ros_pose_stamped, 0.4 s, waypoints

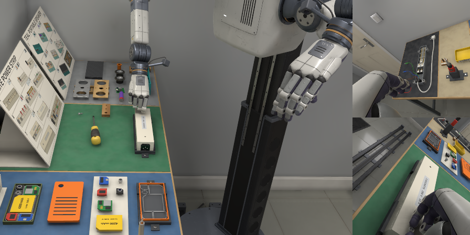R 268 -288 43, 0 0 -100, 53 85 0, 1, tips 18 35 106, 19 58 108, 7 43 74, -10 40 66, -21 39 60. L 428 455 466, 0 0 -100, -100 0 0, 96, tips 15 12 123, 21 -106 124, 4 -106 125, -13 -107 122, -28 -104 102. Base. Camera 1131 881 846, -58 -65 -49, -78 62 10
right_pose: {position: {x: 0.2684, y: -0.2877, z: 0.0429}, orientation: {x: 0.275, y: 0.961, z: -0.001, w: 0.000}}
right_gripper: {position: 0.0011}
right_thumb: {thumb_x: 0.0178, thumb_y: 0.0347, thumb_z: 0.1061}
right_index: {index_x: 0.0186, index_y: 0.0584, index_z: 0.1077}
right_middle: {middle_x: 0.0066, middle_y: 0.0432, middle_z: 0.0737}
right_ring: {ring_x: -0.0100, ring_y: 0.0403, ring_z: 0.0661}
right_little: {little_x: -0.0212, little_y: 0.0391, little_z: 0.0596}
left_pose: {position: {x: 0.4284, y: 0.4550, z: 0.4660}, orientation: {x: -0.707, y: 0.707, z: 0.000, w: 0.000}}
left_gripper: {position: 0.0960}
left_thumb: {thumb_x: 0.0150, thumb_y: 0.0120, thumb_z: 0.1231}
left_index: {index_x: 0.0211, index_y: -0.1056, index_z: 0.1242}
left_middle: {middle_x: 0.0040, middle_y: -0.1062, middle_z: 0.1253}
left_ring: {ring_x: -0.0126, ring_y: -0.1069, ring_z: 0.1215}
left_little: {little_x: -0.0282, little_y: -0.1044, little_z: 0.1022}
base: {forward: 0.0000, left: 0.0000, turn_left: 0.000}

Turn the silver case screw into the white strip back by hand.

right_pose: {position: {x: 0.2684, y: -0.2879, z: 0.0427}, orientation: {x: 0.275, y: 0.961, z: -0.001, w: 0.000}}
right_gripper: {position: 0.0000}
right_thumb: {thumb_x: 0.0174, thumb_y: 0.0360, thumb_z: 0.1054}
right_index: {index_x: 0.0186, index_y: 0.0546, index_z: 0.1070}
right_middle: {middle_x: 0.0067, middle_y: 0.0432, middle_z: 0.0727}
right_ring: {ring_x: -0.0100, ring_y: 0.0403, ring_z: 0.0641}
right_little: {little_x: -0.0212, little_y: 0.0391, little_z: 0.0586}
left_pose: {position: {x: 0.4284, y: 0.4550, z: 0.4661}, orientation: {x: -0.707, y: 0.707, z: 0.000, w: 0.000}}
base: {forward: 0.0000, left: 0.0001, turn_left: 0.000}
